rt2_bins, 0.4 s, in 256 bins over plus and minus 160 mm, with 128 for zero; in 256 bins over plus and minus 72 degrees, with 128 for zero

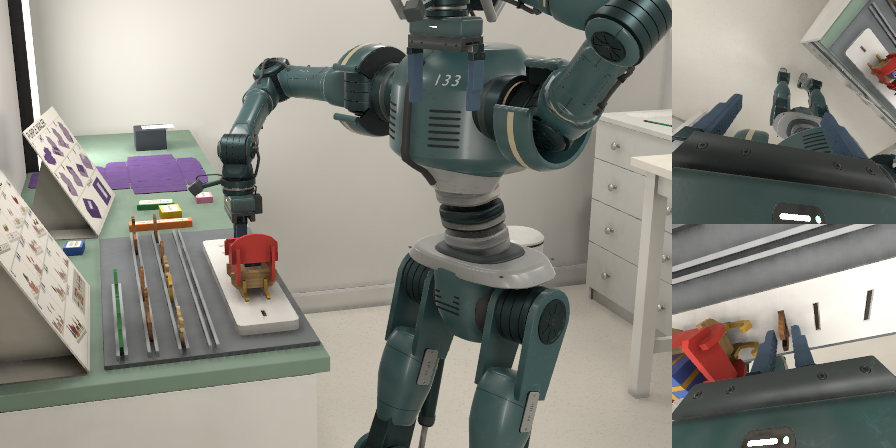R 275 -363 72, 0 0 -100, -41 -91 0, 22. L 237 166 431, 0 0 -100, 0 -100 0, 110. Base. Camera 1205 1122 620, -60 -75 -27, -78 62 -1

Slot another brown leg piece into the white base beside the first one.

0 139 127 161 128 128 138 205 128 128 128 128 128 128 0 128 128 128
